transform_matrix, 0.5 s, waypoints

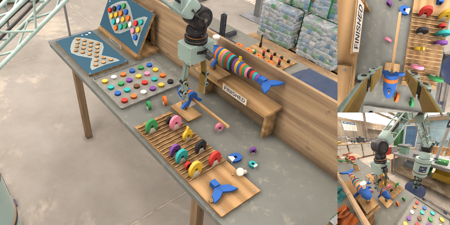R 798 -495 146, 0 -1 -100, -88 48 -1, 78. Base. Camera -347 -917 1027, 70 33 -63, 43 -90 0
matrix: -0.481 -0.877 0.000 0.798 -0.877 0.481 -0.011 -0.495 0.009 -0.005 -1.000 0.146; gripper: 0.078
base: 0.000 0.000 0.000

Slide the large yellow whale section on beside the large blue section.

matrix: -0.481 -0.877 -0.004 0.647 -0.877 0.481 -0.005 -0.568 0.006 0.001 -1.000 0.141
base: 0.000 0.000 -0.001
